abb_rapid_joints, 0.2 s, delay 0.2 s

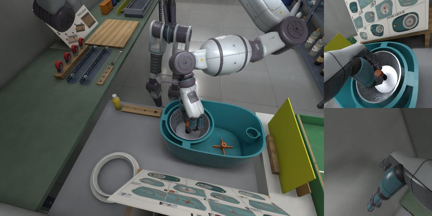R joints 74 14 -27 119 10 -102 99, 727 -32 779, 68 60 -43, 70 -71 11, 119, tips 21 -14 152, 30 130 154, 6 130 155. L joints 40 54 -52 119 18 -98 99, 568 326 150, 0 1 -100, -65 -76 -1, 19, tips 21 -38 153, 33 -78 154, 9 -77 154. Torso joints 552. Camera 973 385 749, -57 -26 -78, -38 92 -2
T_ROB_R: MoveAbsJ [74.5,13.9,-26.8,119.2,10.2,-102.1,99.4], vmax, fine, tool0;
T_ROB_R: g_MoveTo 119.0;
T_ROB_R: Set_thumb [21.3,-13.6,151.9];
T_ROB_R: Set_index [29.9,129.6,153.6];
T_ROB_R: Set_middle [5.8,130.3,154.5];
T_ROB_L: MoveAbsJ [39.8,54.1,-52.4,118.7,17.6,-98.5,99.3], vmax, fine, tool0;
T_ROB_L: g_MoveTo 19.0;
T_ROB_L: Set_thumb [21.1,-38.1,153.1];
T_ROB_L: Set_index [33.1,-77.6,154.3];
T_ROB_L: Set_middle [8.9,-77.3,154.4];
Set_torso [551.8];

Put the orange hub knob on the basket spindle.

T_ROB_R: Set_thumb [21.2,-13.5,151.9];
T_ROB_L: MoveAbsJ [39.3,53.8,-52.6,117.9,16.9,-97.7,99.4], vmax, fine, tool0;
T_ROB_L: g_MoveTo 4.0;
T_ROB_L: Set_thumb [22.3,-46.9,150.9];
T_ROB_L: Set_index [32.8,-72.8,153.2];
T_ROB_L: Set_middle [8.3,-73.0,152.4];
